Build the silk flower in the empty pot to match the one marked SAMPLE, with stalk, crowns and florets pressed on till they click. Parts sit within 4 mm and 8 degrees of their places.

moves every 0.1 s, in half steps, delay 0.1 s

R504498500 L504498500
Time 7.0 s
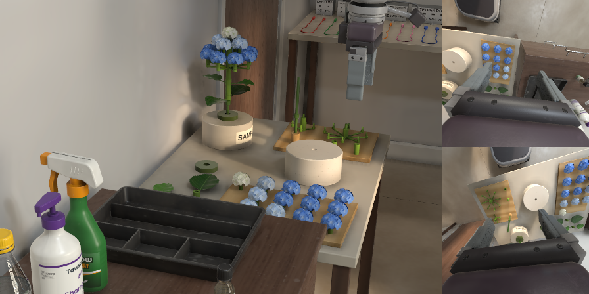C522 R581597681499600500464500407094e637499687 L566600569501600499464500407094e616500590

B504501501
B514505502
R498500502 B527509504
B539513506
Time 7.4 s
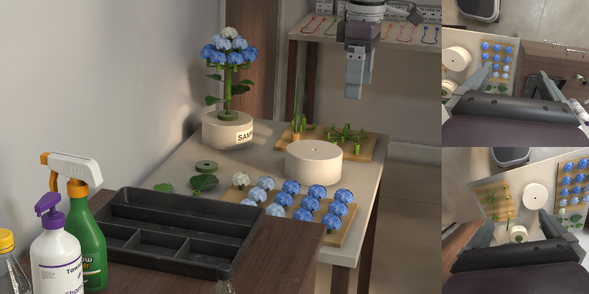C522 R578597681499600500464500407094e635499686 L564599569500600500465500406094e613500590

L488504503 B549517508
B554519509
B556519509
R504498500 B554518509
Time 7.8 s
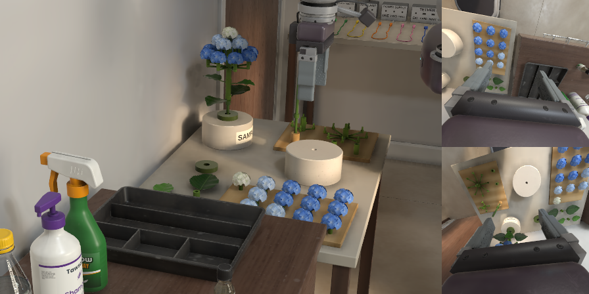C522 R552597679499600500467500406094e612499686 L540600567501600500467500406094e593500590

B550517508
B541514506
B530510505
B517505503
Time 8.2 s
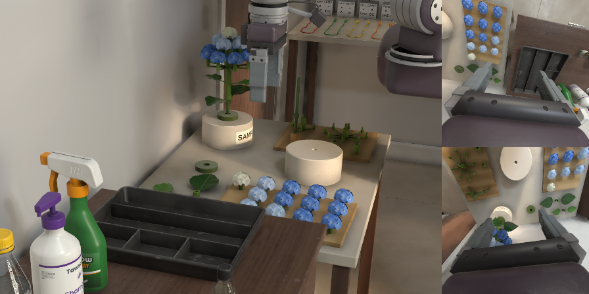C522 R530598677500600500469500405094e588499686 L520601565501600500469500405094e571499588

hold
hold
hold
hold
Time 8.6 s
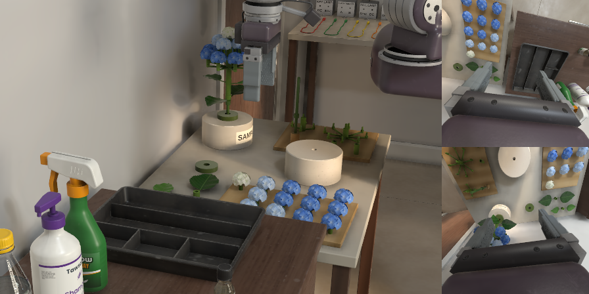C522 R528597677499600500469500405094e584499686 L519600565500600500470500405094e568499588

hold
hold
hold
hold
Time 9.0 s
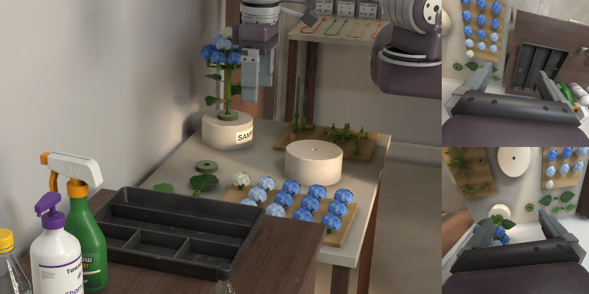C522 R527597677500600500469500405094e583499685 L518600565501600500470500405094e567500588

R513508511500500500460 L504496500500500500482
R520524524500500500460 L502500504
R530538539500500500460 L498512520500502500500
R541548550500500500472 L494524540
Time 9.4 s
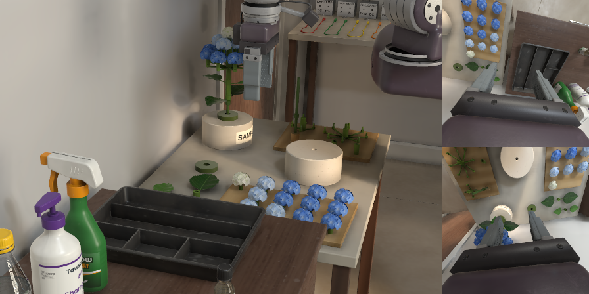C522 R530601681499600500469500405043e583499686 L518601565501600500469500405076e567500588

R550558561 L488538561500506500500
R556564568 L486552581500508502500
R558566568500500500500 L483560593500510502500
R558566566 L480564599500514502500
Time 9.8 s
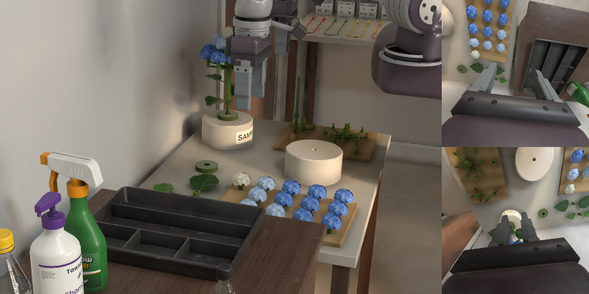C522 R541615694500600500469500405026e582501692 L515611580501600499465499406076e562503592

R552562561 L478566600502516502500
R547556555 L480568603502516500500
R536542542 L480568601502516502500
R525528529 L480568601502518502500
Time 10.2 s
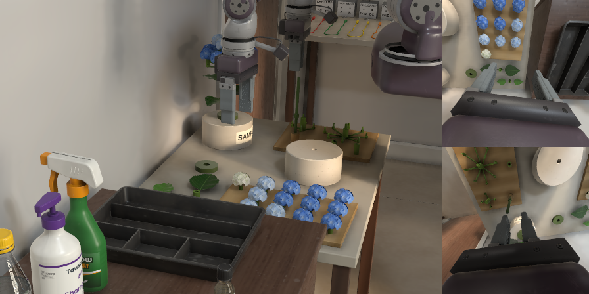C522 R551628707500600499469499405026e579507701 L509626601502600498454499411076e551511601

R515512516 L480566601504518502500
L480566601504518502500
R502498500 L480566601502518502500
L478566600502516502500
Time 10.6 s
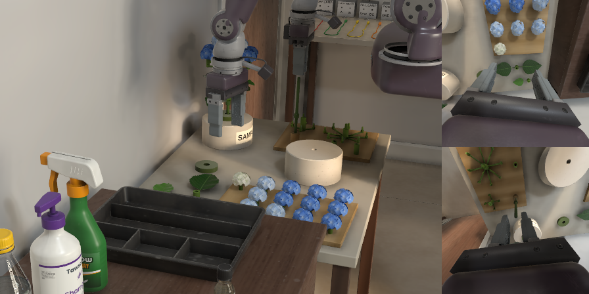C522 R553631710500600500469500405026e578509704 L504641623501600498443500418076e541524614

L478568600504516502500
L478566600504516502500
L478566600504516502500
L478566598504514502500
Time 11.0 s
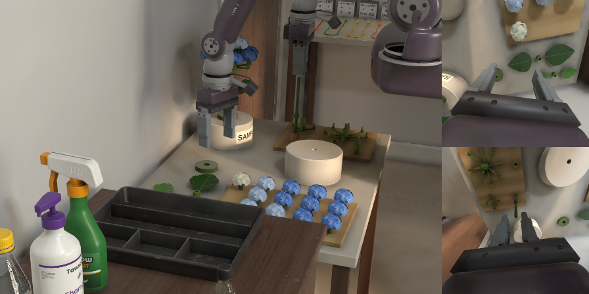C522 R553631710500600500469500405026e578509704 L499657645501600499433500426076e535540629

L481564595502512502500
L481558589502510502500
L485544567504508502500
L491530547
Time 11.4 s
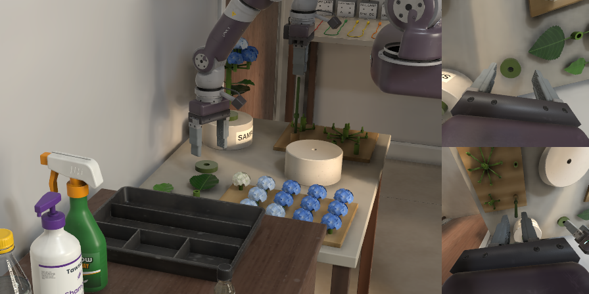C522 R553631710500600500469500405026e578509704 L494670665501600499427500432076e534559641

L495514526
hold
L500498500
hold
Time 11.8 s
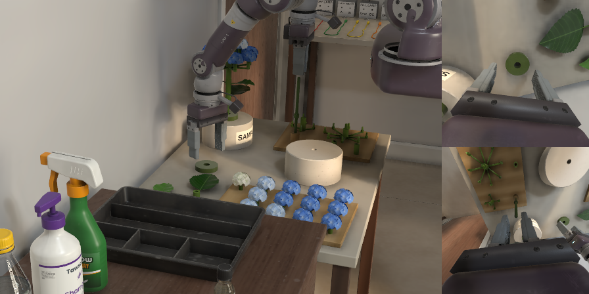C522 R553631710500600500469500405026e578509704 L493673670500600500426500432076e534566644

hold
hold
L500496498
R502498498
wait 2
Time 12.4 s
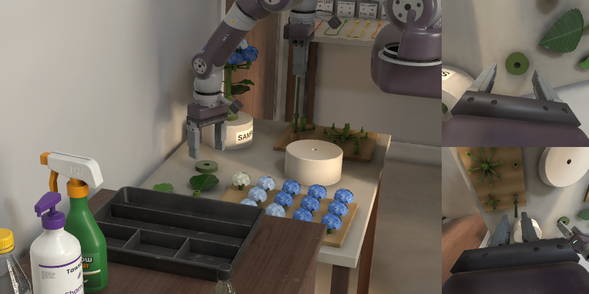C522 R553631710500600500469500405026e578509704 L493673669500600500426500432076e534566644

L500510498500502500500
L498522496
L501532494
L501534494
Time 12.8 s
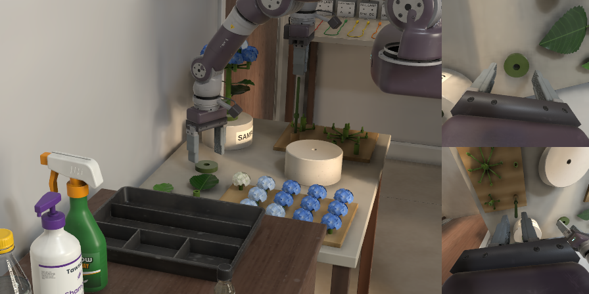C522 R553631710500600500469500405026e578509704 L492677669500600500426500433076e534569643

R502498498 L500528496
L500520498
L500510500
L502502498
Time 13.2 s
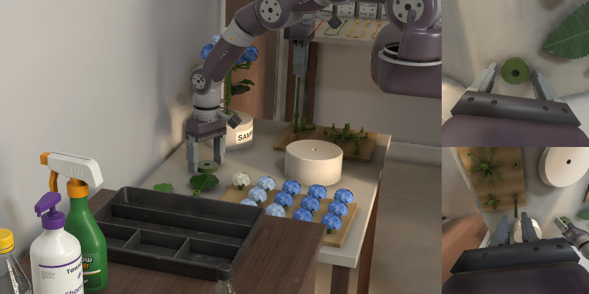C522 R553631710500600500469500405026e578509704 L492683668500600500426500433076e534575643

hold
hold
L502498500500500500460
L502498500500500500460
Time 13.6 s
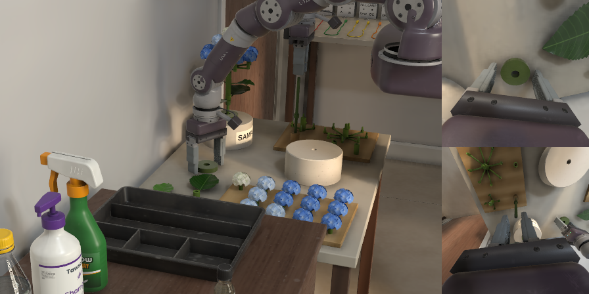C522 R553631710500600500469500405026e578509704 L492683668500600500426500433076e534576643

L502498500500500502460
L502498498500500502490
L502498498500500500490
L500498498500500500490
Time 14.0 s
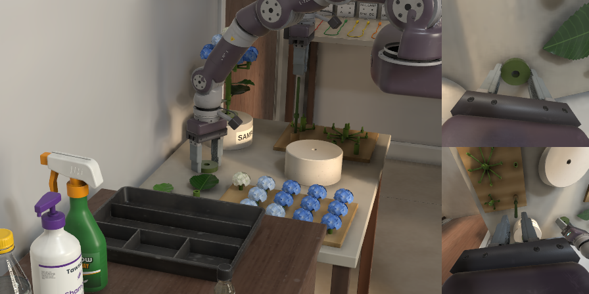C522 R553631710500600500469500405026e578509704 L493683669500600500426500433057e534575643

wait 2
L502496500
L506482499
L512466497
L530458497
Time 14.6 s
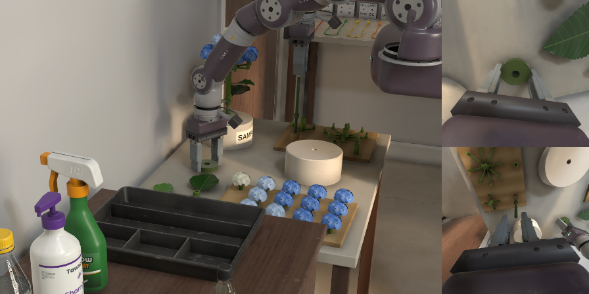C522 R553631710500600500469500405026e578509704 L493681669499600500426499433057e534574643

L550456499
L577452498
L603450496
L617454496
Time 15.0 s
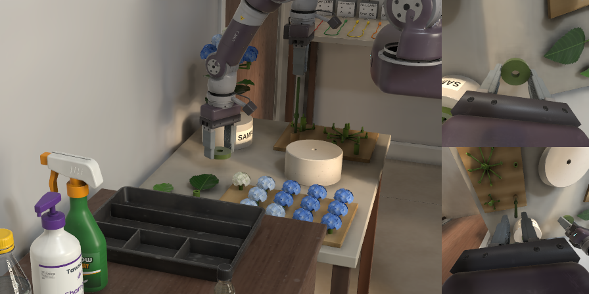C522 R553631710500600500469500405026e578509704 L503672669499600500426499433057e538559645

L625458496
L627460496
L625464494
L611472495
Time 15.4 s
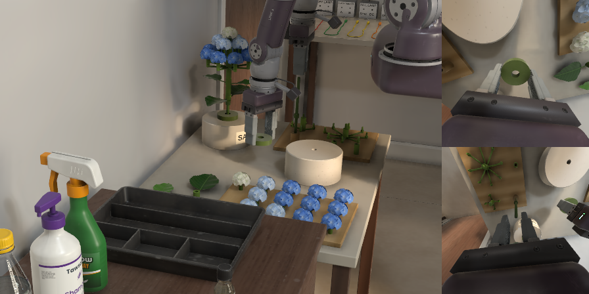C522 R553631710500600500469500405026e578509704 L529663669498600500426499433057e551542649

L597482496
L573494497
L546502499
L524504498
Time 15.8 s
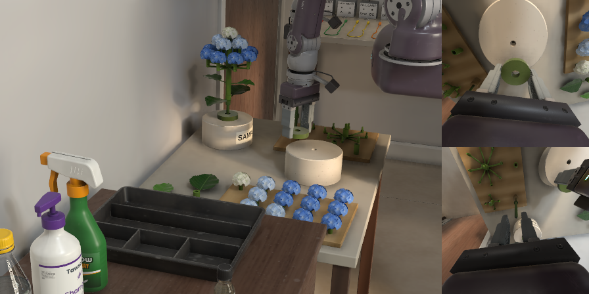C522 R553631710500600500469500405026e578509704 L550659669499600500426499433057e563535652

hold
hold
hold
hold
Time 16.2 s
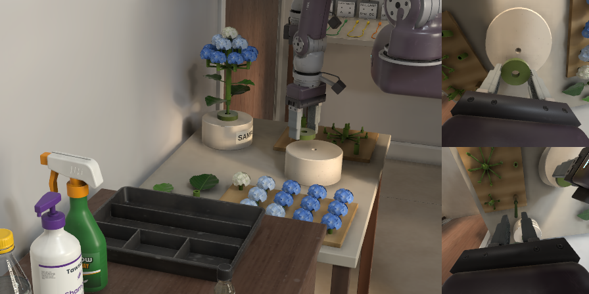C522 R553631710500600500469500405026e578509704 L553659669500600500426500433057e564535652

hold
L502500498
hold
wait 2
L514502485
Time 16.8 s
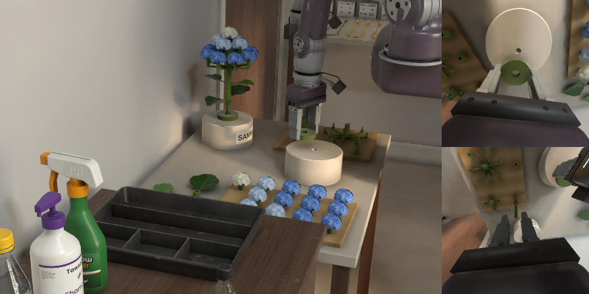C522 R553631710500600500469500405026e578509704 L553660669500600500426500433057e564536652

L525508470
L527516469
L525522474
L516524483
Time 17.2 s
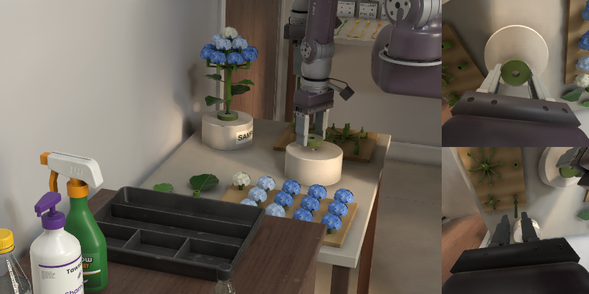C522 R553631710500600500469500405026e578509704 L558662663500600500426500433057e566536652

L507518493
L502510496
hold
hold
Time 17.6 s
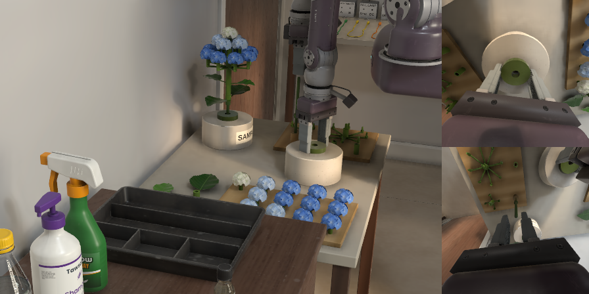C522 R553631710500600500469500405026e578509704 L559666662500600500426500433057e565540653

L502498498
hold
hold
hold
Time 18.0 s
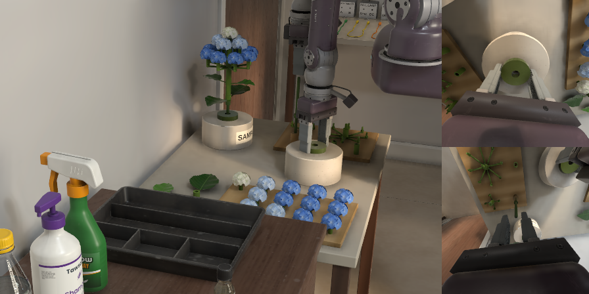C522 R553631710500600500469500405026e578509704 L559666662500600500426500433057e566540653

L500498500500500500520
hold
hold
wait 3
L502492498
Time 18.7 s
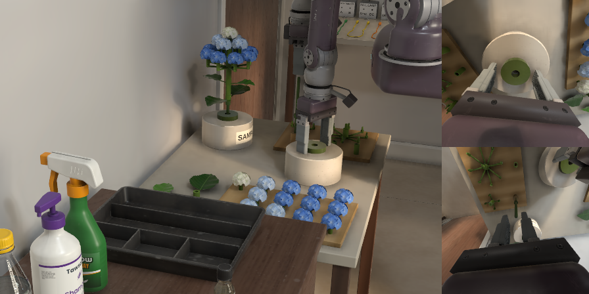C522 R553631710500600500469500405026e578509704 L559666662500600500426500433077e566540653

L502476496
L498466496
L492468495500498500500
L481478490500496500500
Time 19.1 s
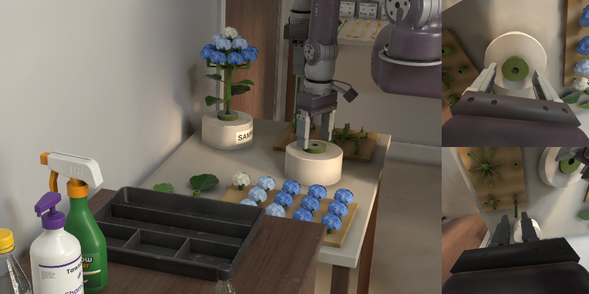C522 R553631710500600500469500405026e578509704 L559661662500600500426500433077e566536651

L462488480500494500500
L439496470500490500500
L416502459500484500500
L396508450500478500500
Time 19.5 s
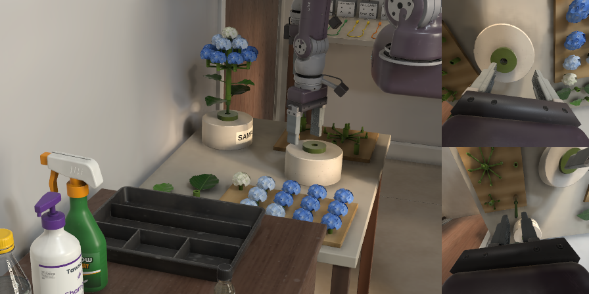C522 R553631710500600500469500405026e578509704 L550658658500600500429500430077e560533647

L389512445500474502500
R500504498 L385516442500472502500
R500518498 L385516442498472502500
R498532500 L383518442498470502500
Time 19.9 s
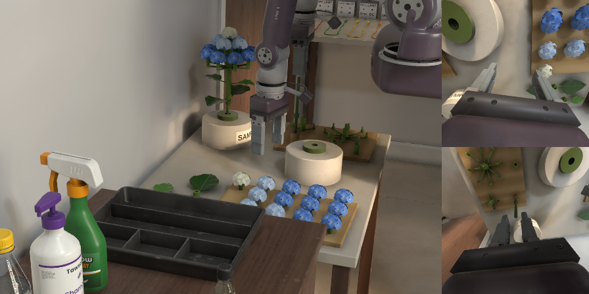C522 R553631710500600500469500405026e578509704 L527661646501600501443501418077e545537635

R498542500 L383520444498470502500
R500544498 L389522447500474502500
R500534498500500500500 L400522450500480504500
R502522500 L418522460498484504500
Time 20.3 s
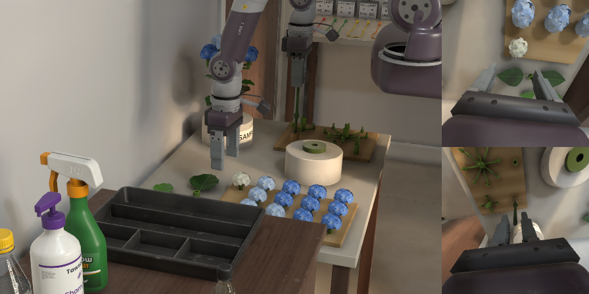C522 R552640710500600500469500405026e572516705 L501665634501600501462501408077e532547624

L443522470498488502500
L468518483
L487510493
L496502498
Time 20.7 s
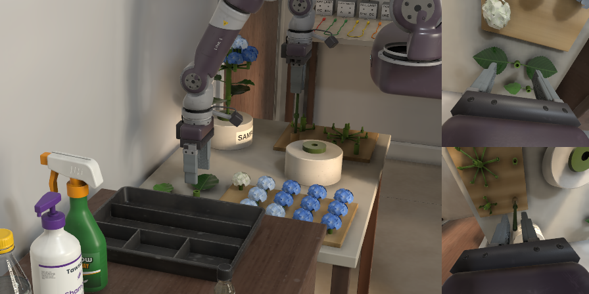C522 R552643710500600500469500405026e570519706 L488670627501600500470501405077e526556619

hold
hold
R502500500500500500474 L502498500500500502460
L502498500500500502460
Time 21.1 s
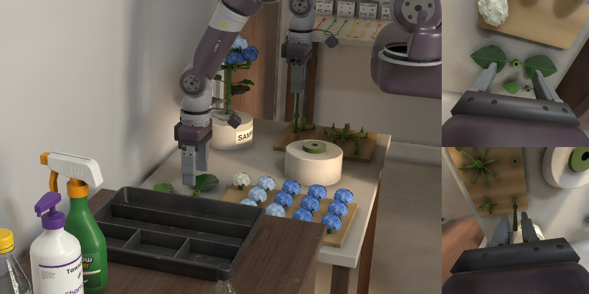C522 R552643710500600500469500405026e570519706 L487671627500600500470500405077e526556618

L502498500500500500460
L502498500500498500486
hold
L502498500500500500500
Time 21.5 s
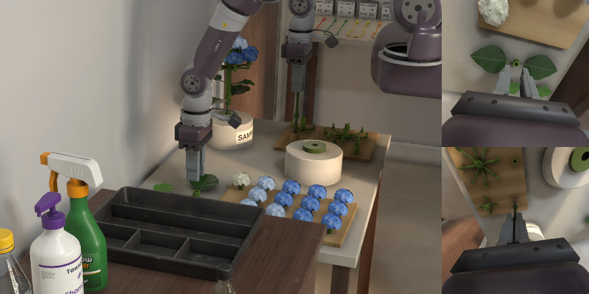C522 R552643710500600500469500405007e570519706 L487671627500600500470500404024e526556619

hold
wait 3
R502490500
R502470498
R502450498
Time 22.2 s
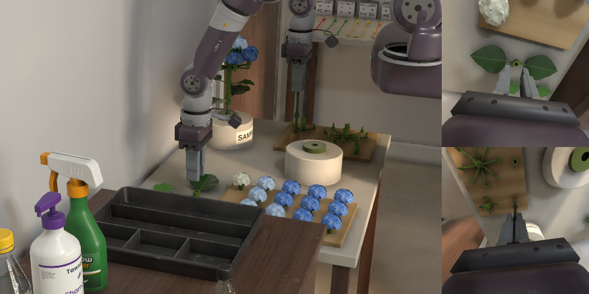C522 R552643710500600500469500405007e570518706 L487671627500600500470500404024e526556619

R502434498
R502432498
R502448496
R501466486 L500498500
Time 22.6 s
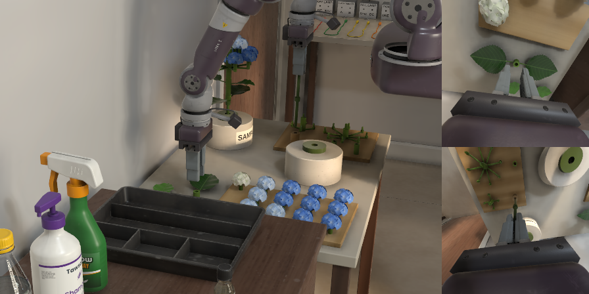C522 R552630710500600500469500405007e579508703 L488671627500600500470500404024e526556619

R503478466
R508482442
R513486413
R517488393
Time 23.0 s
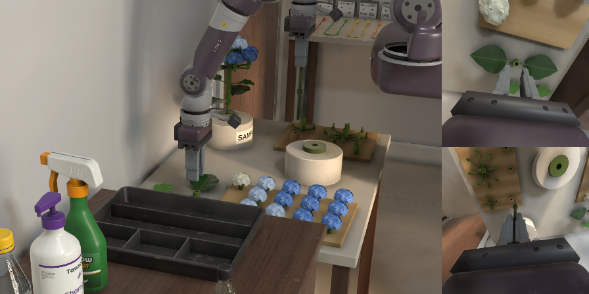C522 R553624703500600500469500405007e582504698 L487671627500600500470500404024e526556619

R517492389498498500500
R516494399
R513496425
R509498453
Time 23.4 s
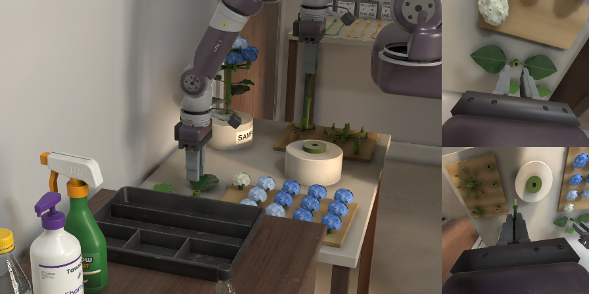C522 R556622679500600501470501405007e585502684 L487671626500600500470500404024e526556619

R504498478
hold
hold
R502500500
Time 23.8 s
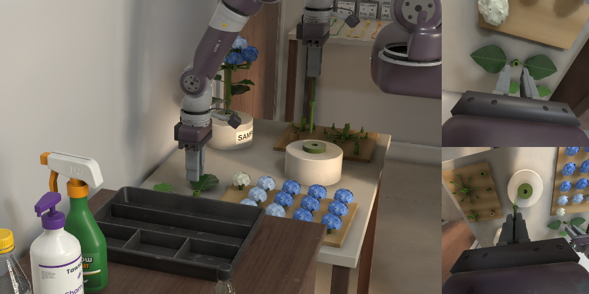C522 R557622673500600500470500405007e586502681 L487671627500600500470500404024e526556619

hold
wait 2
R504500500
hold
hold
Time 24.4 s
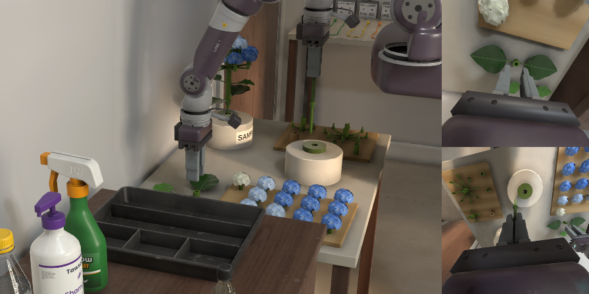C522 R557622673500600500470500405007e586502681 L487671627500600500470500404024e526556619

R503498488
R505500472
R506502458
R507506454
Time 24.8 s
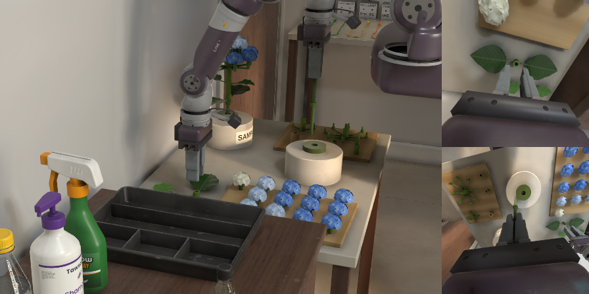C522 R558623670500600500470500405007e586502679 L487671627500600500470500404024e526556619

R508510463
R506514477
R503518488
R502522496
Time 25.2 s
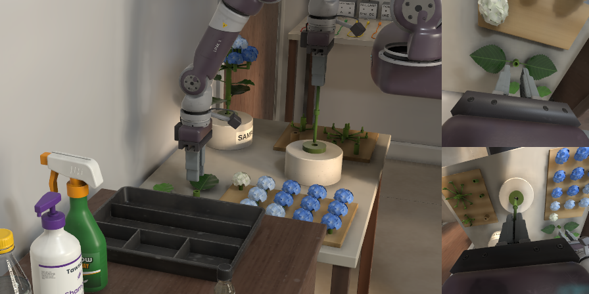C522 R559625662500600500470500405007e585504674 L487671626500600500470500404024e526556619

R502522500
R502516502
R502508502
hold
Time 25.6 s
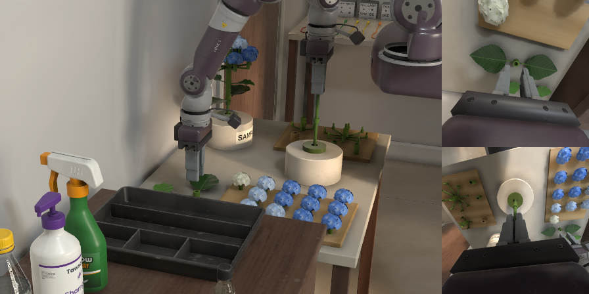C522 R559630661500600500470500405007e582508672 L487671627500600500470500404024e526556619

hold
hold
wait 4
R504512500
R504526500
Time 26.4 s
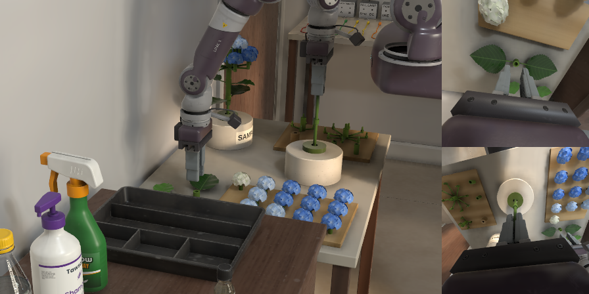C522 R559630661500600500470500405007e582508672 L487671627500600500470500404024e526556619

R502532502
R502530502
R502524500
R504516500
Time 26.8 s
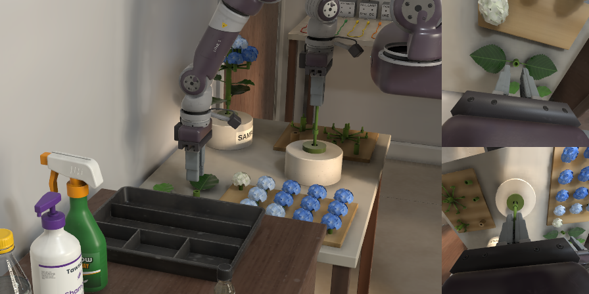C522 R559637662501600500470500405007e577513670 L487671627500600500470500404024e526556619

R504512500
hold
R502506500
R502500500
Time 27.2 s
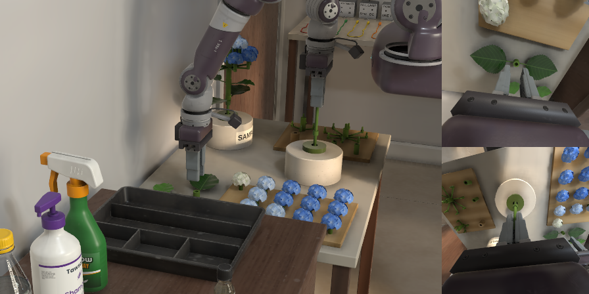C522 R559638662500600499470500405007e577514670 L487671627500600500470500404024e526556619

R502498500
hold
hold
R502498500500500500519
hold
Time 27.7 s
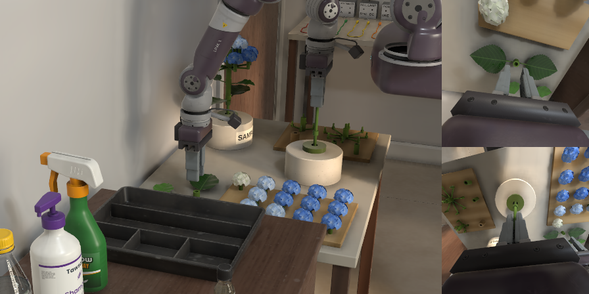C522 R559638662500600499470500405007e577514670 L487671627500600500470500404024e526556619

hold
hold
hold
hold
R502486502
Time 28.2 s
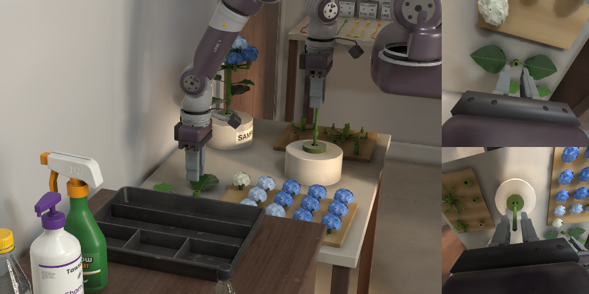C522 R559637661500600500470500405026e577513670 L487671627500600500470500404024e526556619

R502466500
R502450500
R502440502
R501448506
